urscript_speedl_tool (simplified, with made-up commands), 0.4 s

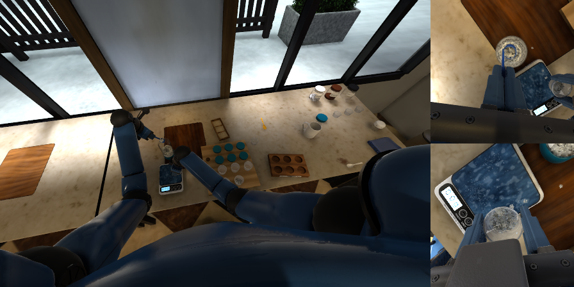R -219 823 354, -33 94 7, 22 0 98, 51. L -332 665 473, 11 94 32, 82 10 -57, 6. Base. Head -10 57. Camera 922, 0 84 54, 100 0 0

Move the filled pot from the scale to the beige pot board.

right: speedl(in_tool([-0.222, 0.041, -0.083, -0.07, 0.01, 0.20]), a=5)
right: rq_move(125)
left: speedl(in_tool([0.000, 0.000, 0.000, 0.00, 0.00, 0.00]), a=5)
left: rq_move(255)
set_base([0.000, 0.000, 0.000])
set_head([0.00, 0.00])
